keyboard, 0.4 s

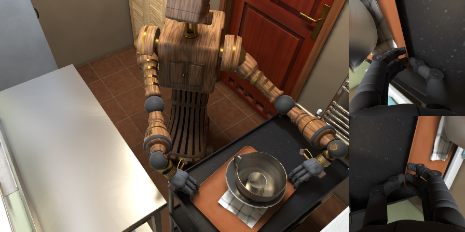R 81 1184 537, 61 75 -25, 68 -66 -31, 0, tips 0 -14 143, 23 9 147, 0 2 145, -23 2 146. L 547 1187 588, -60 75 -27, 72 65 23, 0, tips 0 13 144, 23 -9 147, 0 -2 144, -23 -11 146. Camera 1180, 0 77 64, 100 0 0

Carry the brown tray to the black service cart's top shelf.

R> d2 r4 s1 thumb 0 -22 11 index 0 16 7 middle 0 8 3 ring 0 10 4 L> a2 r3 s1 thumb 0 24 12 index 0 -18 8 middle 0 -8 4 ring 0 -9 2
